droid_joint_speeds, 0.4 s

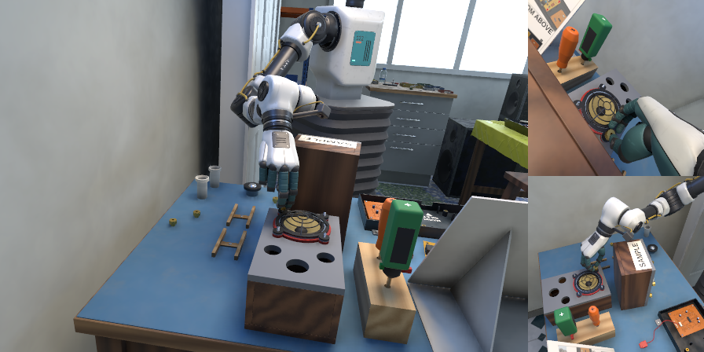R joints 16 43 93 30 -73 21, 505 -499 146, 0 -1 -100, 95 -32 1, 8, tips 14 42 121, 24 65 125, 6 64 125, -10 41 63, -22 41 57. Torso joints 391. Base. Camera 1092 -833 456, -84 41 -36, 41 91 7

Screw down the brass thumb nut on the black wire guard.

[0.00, 0.00, 0.00, 0.00, 0.00, 0.00, 0.69, 0.000, -0.010, 0.001, 0.000, 0.000, 0.000, 0.000, 0.000, 0.000, 0.000, 0.000, 0.004, 0.001, -0.003, 0.002, 0.000, 0.000, 0.000, 0.000]
